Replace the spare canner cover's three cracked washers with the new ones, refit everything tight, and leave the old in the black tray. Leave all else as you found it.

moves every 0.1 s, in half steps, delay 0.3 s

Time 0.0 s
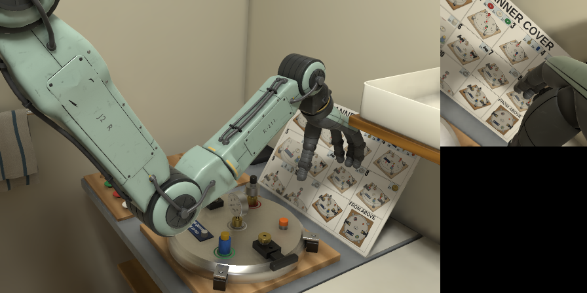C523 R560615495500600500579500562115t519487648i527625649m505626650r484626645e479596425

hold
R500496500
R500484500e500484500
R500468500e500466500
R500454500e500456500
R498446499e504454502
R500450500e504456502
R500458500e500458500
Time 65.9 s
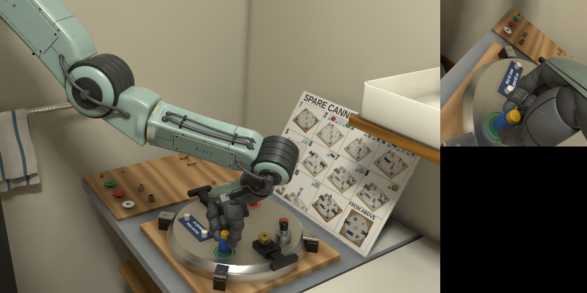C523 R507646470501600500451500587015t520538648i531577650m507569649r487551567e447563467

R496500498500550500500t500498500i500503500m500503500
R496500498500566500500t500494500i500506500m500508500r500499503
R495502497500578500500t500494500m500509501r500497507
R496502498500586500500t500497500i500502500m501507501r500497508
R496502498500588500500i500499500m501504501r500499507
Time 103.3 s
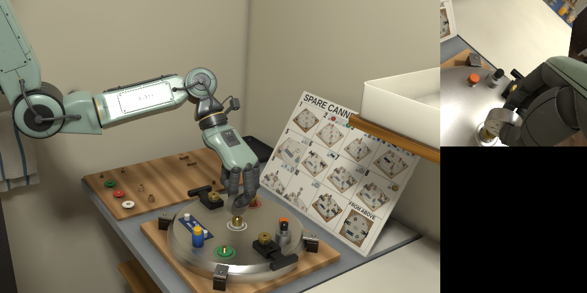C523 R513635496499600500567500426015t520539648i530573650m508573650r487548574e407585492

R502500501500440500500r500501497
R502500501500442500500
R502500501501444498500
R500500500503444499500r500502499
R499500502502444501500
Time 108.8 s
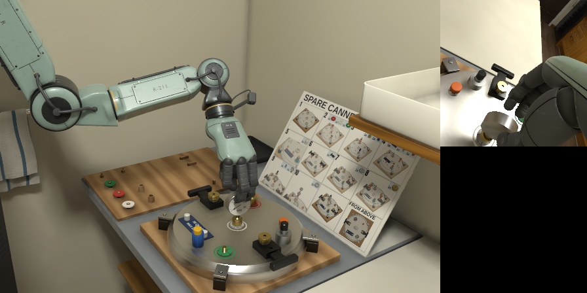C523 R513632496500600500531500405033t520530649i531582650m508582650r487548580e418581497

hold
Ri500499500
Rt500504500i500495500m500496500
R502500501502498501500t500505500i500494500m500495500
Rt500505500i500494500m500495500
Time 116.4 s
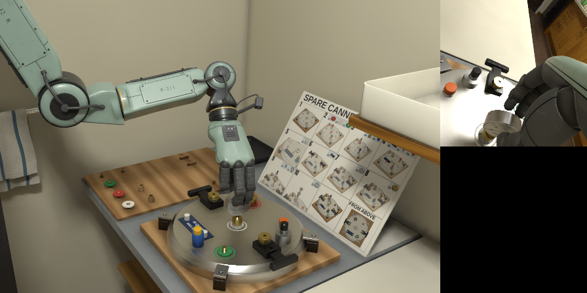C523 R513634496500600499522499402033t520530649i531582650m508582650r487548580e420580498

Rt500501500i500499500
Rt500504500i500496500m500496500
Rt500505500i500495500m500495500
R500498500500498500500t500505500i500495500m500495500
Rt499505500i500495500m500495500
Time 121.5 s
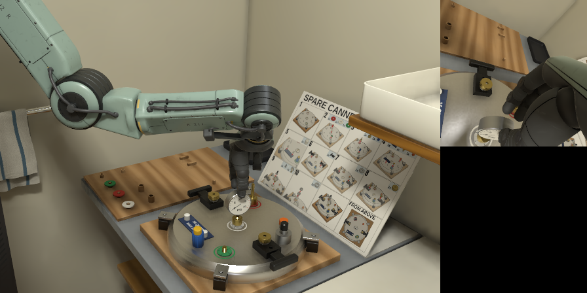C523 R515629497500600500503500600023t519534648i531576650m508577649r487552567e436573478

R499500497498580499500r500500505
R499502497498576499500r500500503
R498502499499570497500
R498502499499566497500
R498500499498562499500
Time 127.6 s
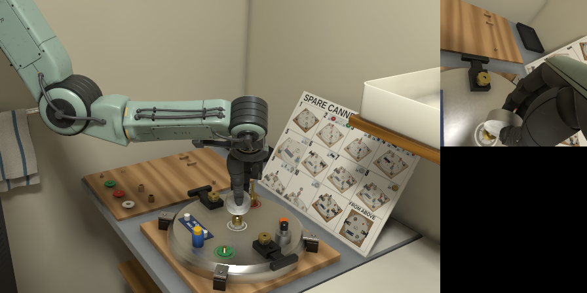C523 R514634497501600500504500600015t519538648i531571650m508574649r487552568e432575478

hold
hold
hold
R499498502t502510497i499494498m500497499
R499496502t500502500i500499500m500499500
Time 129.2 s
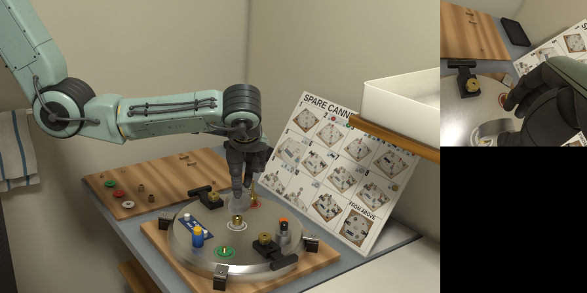C523 R514629496499600500533500594032t519530649i531581650m508582650r487550572e427578478

R498502499498570499500
R498500499498566499500
R498500499499562497500r500500501
R498502499499560497500
R498502499500560500500
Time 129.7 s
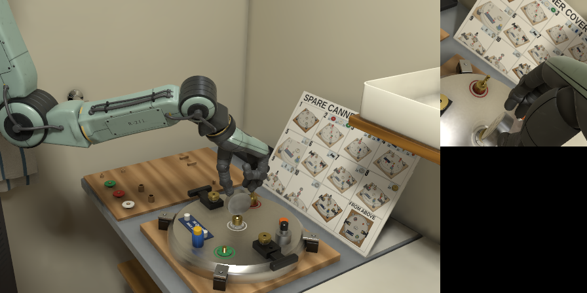C523 R514628496499600500587501549033t519530648i530582650m508582650r487549579e407585482

R500500500500560500500
R500500500498560499500
R500500500498560499500
R499500502499560502500
R499500502499562502500
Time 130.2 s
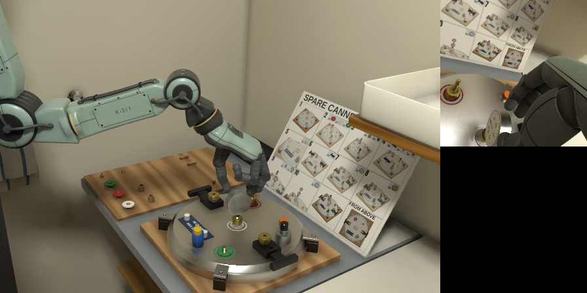C523 R514628496500600501600500493033t519530648i530582650m508582650r487549580e399587486

R499502502500566500500
R497502501500568500500
R497502501499572502500
R499502502499576502500
R501510503499568502500
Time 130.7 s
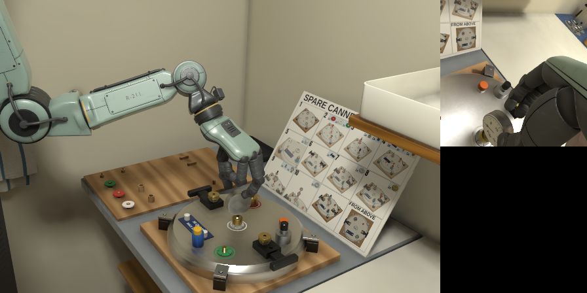C523 R513629496501600501578500437033t519530648i530582650m508582650r487549580e403586490

R499520502499556502500
R499524502499540502500
R499520502501524503500
R497512501501512503500
R498504499
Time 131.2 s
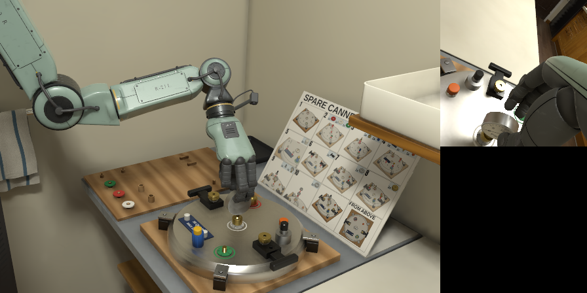C523 R513632496501600500528500404033t519530648i530582650m508582650r487549580e417581497

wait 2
R500500500i500499500
Rt500503500i500495500m500497500
R500500500500498500500t500504500i500494500m500496500
Rt500504500i500494500m500495500
Rt500504500i500494499m500495500
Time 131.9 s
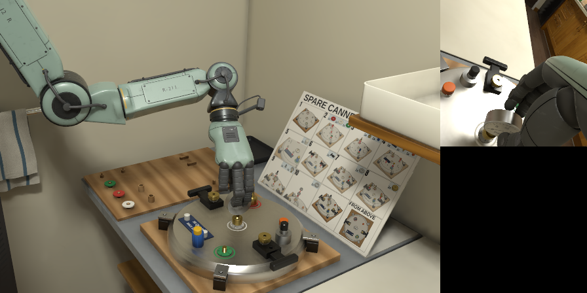C523 R513634496500600500520500402032t519530648i530582650m508582650r487549580e421580498

R500500500500498500500t500503500i500494500m500495500
Rt500503500i500495500m500501500
R499500502500494500500t500503500i500501500
R499502502500490500500t500504500
R499502502500480500500t500503499i500495499m500496499r500500499
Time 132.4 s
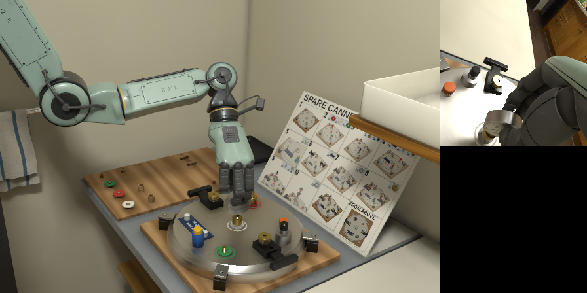C523 R513634496500600500521500402019t519536648i531573650m508576650r487549580e421580498

R500500500500466500500t501508498i499490498m500493498r500500496
R501500498501450498500t501512496i498488496m499491497
R500500500501438498500i498489496r500500496
R500500500500432500500t501513496i498489497r500500497
R500498500500430500500m500494498r500500497
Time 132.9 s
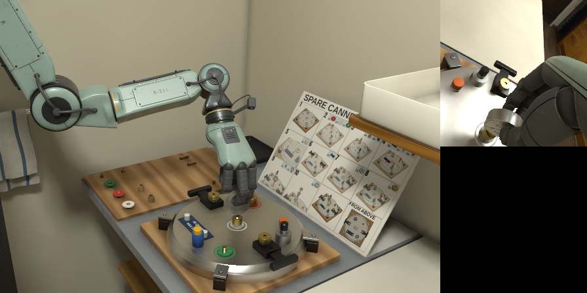C523 R513634496499600500537500407016t520539648i531573651m508575649r487549578e416582496

R500498500501432498500r500500497
R500500500501436498500r500501497
R499500502501440498500
R499500502501440498500m500495498r500501497
R500500500500442500500
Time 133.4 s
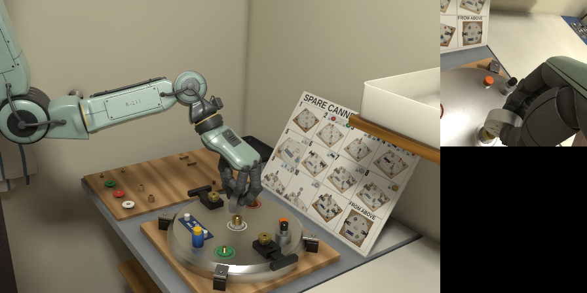C523 R513634495499600500587500451015t519538648i530572651m508574649r487549572e402586489

R500500500500442500500
R499500502502442501500r500502499
R499500502502442501500
R499500502502442501500
R499500502502442501500
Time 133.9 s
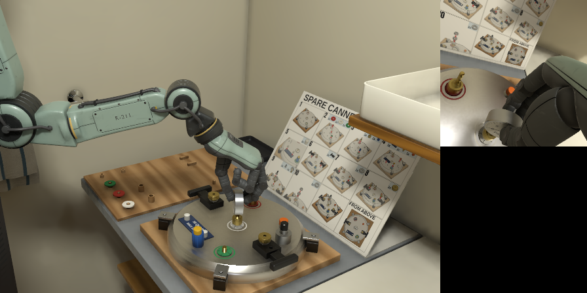C523 R514634496500600499600500505015t519538648i530572651m508574649r487550568e398587486

R499498502500440500500
R499498502500436500500
R502498501502434501500
R502498501502434501500
R502496501499440502500
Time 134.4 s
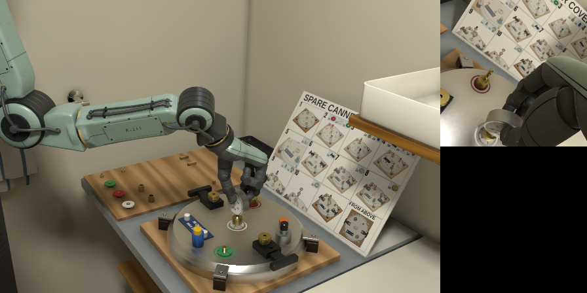C523 R514634496500600500582500557015t519538648i530571651m508574649r487552568e405586483

R502496501499454502500
R500496500500468500500
R498496499500484500500t503514496
hold
hold
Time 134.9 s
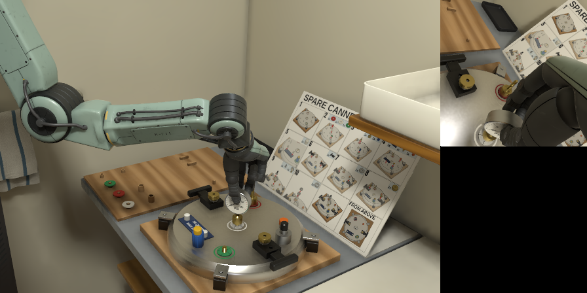C523 R514634497500600500541500591015t519538648i530571651m508574649r487552568e420581479

R500500500500500500500
hold
hold
R500496500
R500492500t503513497i499491497m499496499
R500488500t503512497
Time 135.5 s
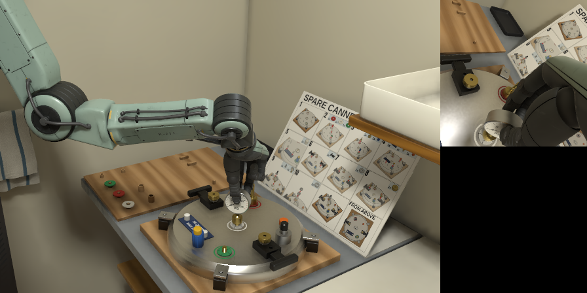C523 R514633496500600500537500593015t519538648i530571651m508574649r487552568e423580479

R497482501
R488480505
R473482513
R452490522
R437500530
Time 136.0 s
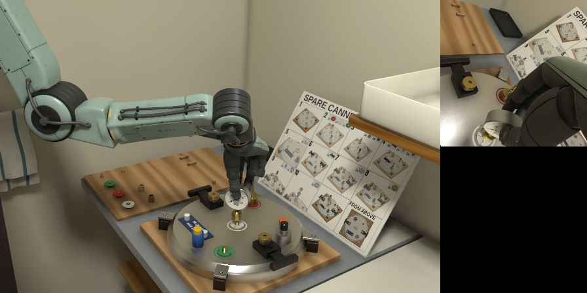C523 R514630497500600500537500593015t519538648i531571651m508574650r487552568e423580479

R432512534
R438522531
R456528520
R476530512
R488522505
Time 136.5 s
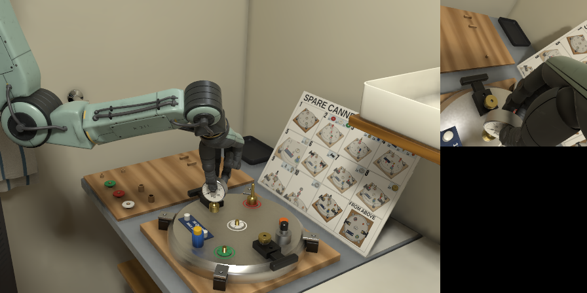C523 R499630504501600500537500593015t519538648i531571651m508574650r487552568e410585482

R496514503
R500504500
hold
hold
hold
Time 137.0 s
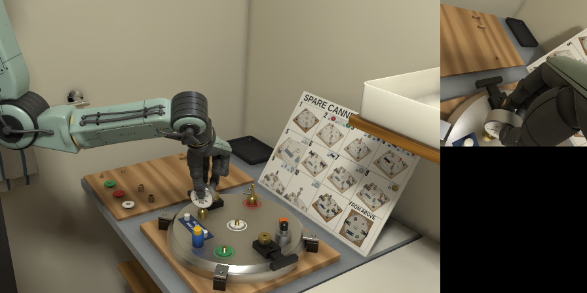C523 R494636506500600500537500593015t519538648i531571650m508573650r487552568e402586483

Rt501507498i499495498m500498499
R500502500t500501500i500499500m500499500
R500502500500502500500t500499500i500501500m500501500
hold
R500496500i500501500m500501500
R500486500t500499500i500501500m500502500
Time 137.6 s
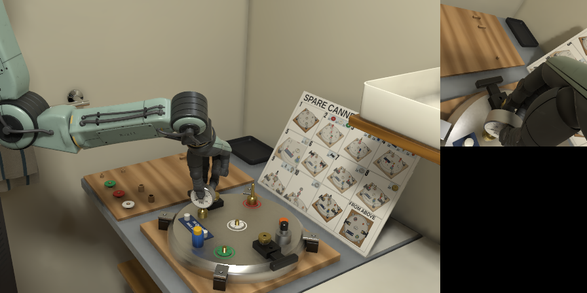C523 R494636506500600500537500593017t519536649i531571651m508574650r487552568e402586483

R500472500500502500500t500496500i500504500m500504500
R502458501500504500500t501493500i500509500m500507500r500498505
R505452503500512500500t501495500i500509499m500505500r500497508
R509454505500524500500t500498500i500505499r500497508
R516466508500540500500t500501500r500499506
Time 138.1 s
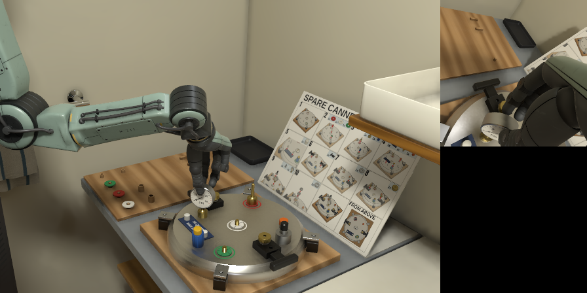C523 R494632506500600500539500592024t519533649i531575651m508578650r487552568e402587483

R522478509500554500500
R523490512500562500500r500500502
R525496513500564500500
R525500513501564498500r500500501
R523502512501562498500
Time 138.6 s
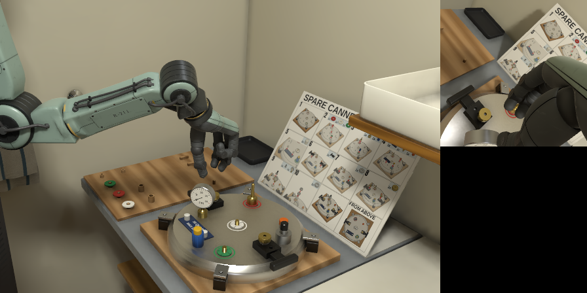C523 R498622508500600500569500573032t520530649i531582650m508582650r487549578e399587484

R523500512498562499500
R523500512498562499500
R525500513499560497500
R523500512500560500500
R523500512500560500500
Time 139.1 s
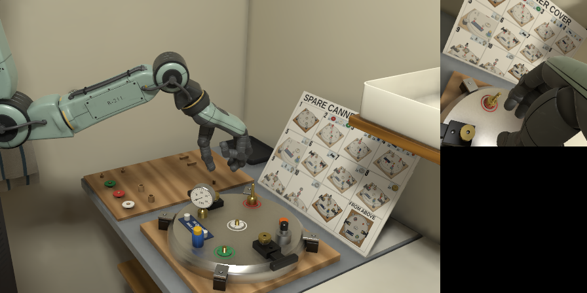C523 R505622511499600500598501521032t520531649i531582650m508582650r487549579e395588487

R524502515498564499500
R526502516498568499500
R527504517500570500500
R529510518500572500500
R528520515500568500500
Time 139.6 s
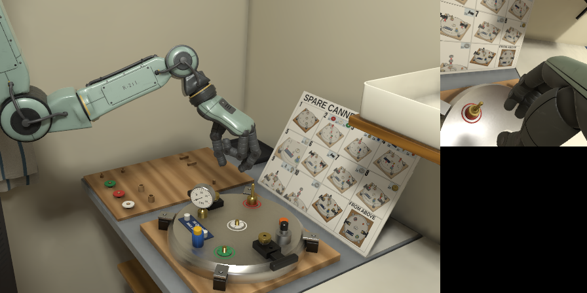C523 R511622515500600500593500462032t520531649i531582650m508582650r487549579e402586492

R527530514500562500500
R522534514499558502500
R520534513499554502500
R519532510500548500500
R516526508500538500500
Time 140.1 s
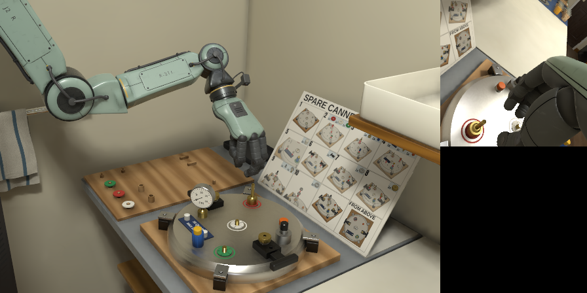C523 R519628519500600500552500415032t520531649i531582650m508582650r487549579e420579504

R511516506500526500500
R505506503500514500500
hold
hold
hold
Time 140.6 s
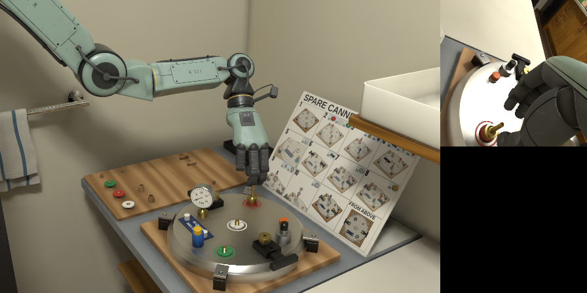C523 R523635521500600499518500402032t520531649i531582650m508582650r487549579e436568512

hold
hold
Re498512499
Re496520498
Re496526498
R500496500e498530499
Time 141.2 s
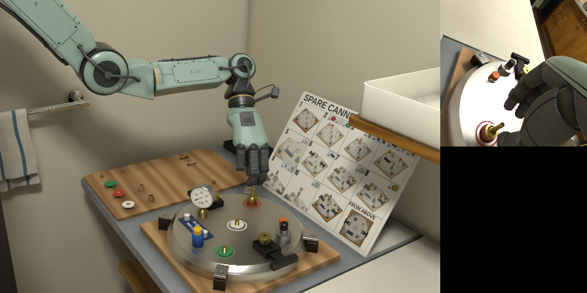C523 R523635521500600500517500402032t520531649i531582650m508582650r487549579e437567513

R500498500500502500500e498536499
Re500538500
R500498500500500500500e500538500
Re500538500
R500500500e502536501
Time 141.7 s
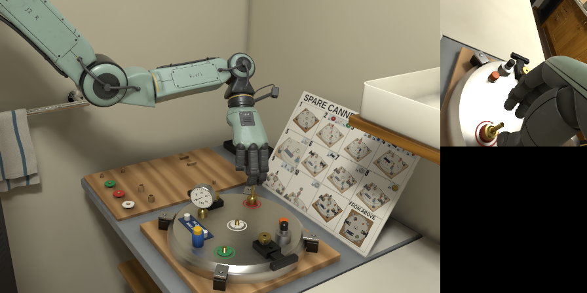C523 R523635521500600500517500401032t520531649i531582650m508582650r487549579e437575512

Re504534502
Re504530502
Re504526502
R500502500e504518502
Re502512501
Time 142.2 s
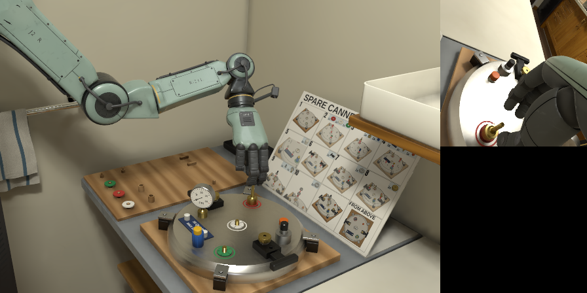C523 R523634521500600500517500401032t520531649i531582650m508582650r487549579e437585513

hold
hold
hold
R500504500500502500500
R500506500
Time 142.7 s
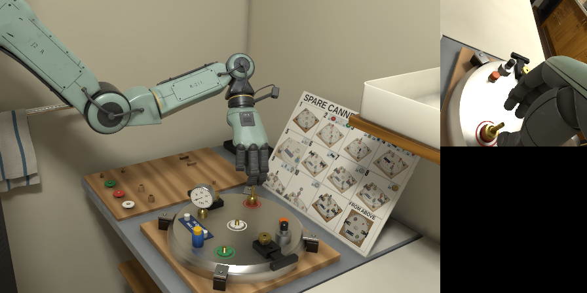C523 R523635521500600500517500401032t520531649i531582650m508582650r487549579e437590513

R500506500500504500500
R498508499500504500500
R498510499500506500500
R500518500500510500500
R499526502500516500500
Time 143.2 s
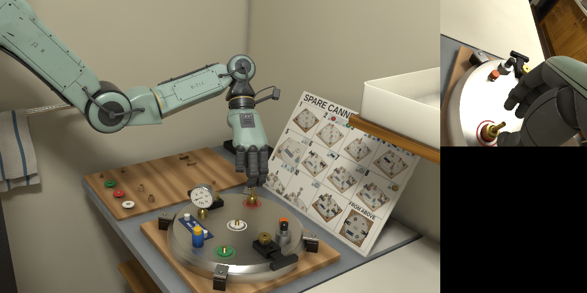C523 R523636521500600500515500401032t520531649i531582650m508582650r487549579e438590513

R499534502500520500500
R502538501500522500500
R500538500502522501500
R500534500501520498500
R500524500501514498500
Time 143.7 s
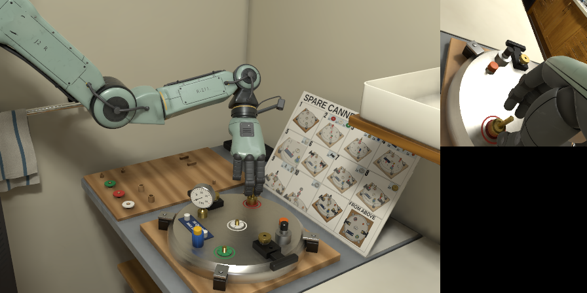C523 R523643521500600500501500400032t520531649i531582650m508582650r487549579e441587514

R500512500500508500500
hold
hold
hold
Rt500503500i500498500m500497500
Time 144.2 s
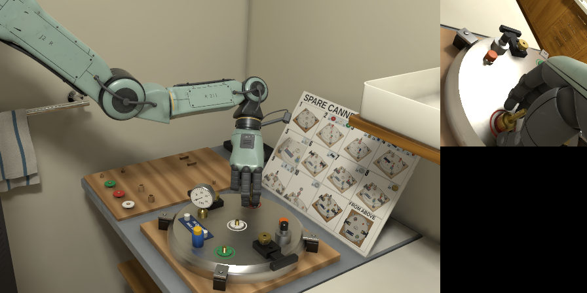C523 R523650521500600500487500401032t520531649i531582650m508582650r487549579e445583516

Rt500505500i500496500m500495500
Rt500505500
Rt500504500i500496500m500495500
R500500500500498500500t500504500i500496500m500495500
R500500500500496500500t500499500i500496500m500495500
R500500500500494500500i500501500m500495500
R498500499500490500500m500495500
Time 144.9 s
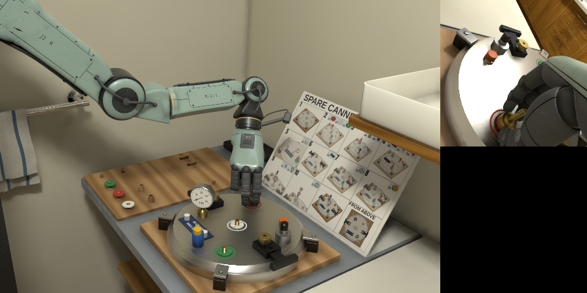C523 R523649521500600500487500401022t520536649i531578650m508576650r487549579e445583516

R498500499500480500500t501513497i499494499m500496498r500500499
R500502500500468500500t502523493i498488497m500492495r500500496
R500500500500450500500t501521494i498490497
R501500498501436498500t502522493i498488496m499492496r500500496
R501500498501428498500t502524491i498486495m499490495r500500497
